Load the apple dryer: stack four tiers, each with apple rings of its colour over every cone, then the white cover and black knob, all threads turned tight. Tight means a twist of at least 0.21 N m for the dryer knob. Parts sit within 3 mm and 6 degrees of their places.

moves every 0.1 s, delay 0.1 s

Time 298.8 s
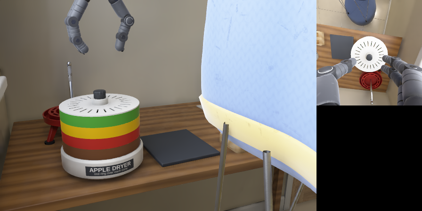C517 R464518440499600500410499456070t500453677i515545678m485545678e557398488

hold
hold
hold
hold
hold
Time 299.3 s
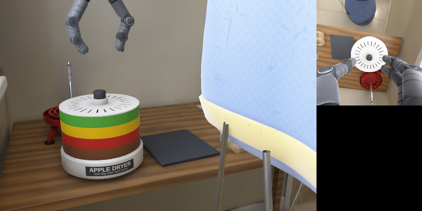C517 R464518440499600499410499456070t500453677i515545678m485545678e557398488

hold
hold
hold
hold
hold
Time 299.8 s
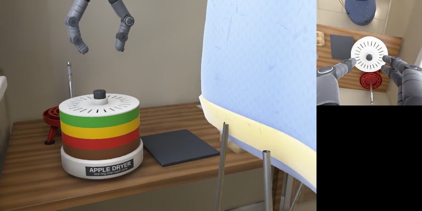C517 R464518440499600499410499456070t500453677i515545678m485545678e557398488

done
